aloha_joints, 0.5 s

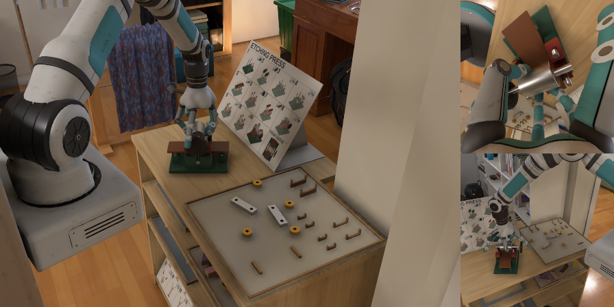R joints -30 52 85 -3 48 67, 574 288 119, -5 -8 -100, 82 -57 0, 39, tips 0 -32 146, 111 -36 130, 15 22 145, -10 20 146, -111 -36 129. Torso joints 742. Base. Camera -127 -704 842, 53 64 -55, 77 -64 -1
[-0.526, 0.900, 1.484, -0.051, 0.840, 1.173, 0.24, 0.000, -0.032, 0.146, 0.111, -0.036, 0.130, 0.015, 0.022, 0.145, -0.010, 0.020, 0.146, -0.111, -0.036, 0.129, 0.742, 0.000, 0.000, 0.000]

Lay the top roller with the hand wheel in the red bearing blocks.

[-0.525, 0.923, 1.475, -0.052, 0.829, 1.173, 0.15, 0.000, -0.009, 0.134, 0.112, -0.036, 0.129, 0.010, 0.007, 0.138, -0.003, 0.000, 0.134, -0.111, -0.037, 0.129, 0.742, 0.000, 0.000, 0.000]
